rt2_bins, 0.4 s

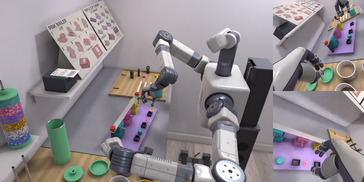R 409 5 175, 0 1 -100, 85 -52 0, 37, tips 15 21 125, 24 73 126, 6 72 125, -10 40 66, -21 39 59. L 489 424 173, 17 -29 -94, -47 81 -34, 5, tips 15 -37 124, 24 -57 125, 6 -56 126, -10 -40 66, -22 -39 60. Base. Camera 290 1060 861, 15 -85 -50, -98 -18 1

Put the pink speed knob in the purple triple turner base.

0 148 39 114 128 127 101 156 128 128 128 128 128 128 128 128 128 128 128 128 128 128 128 128 128 128 128 128 128 243 128 128 128 128 128 128 128 128 128 128 128 128 128 128 128 128 128 128
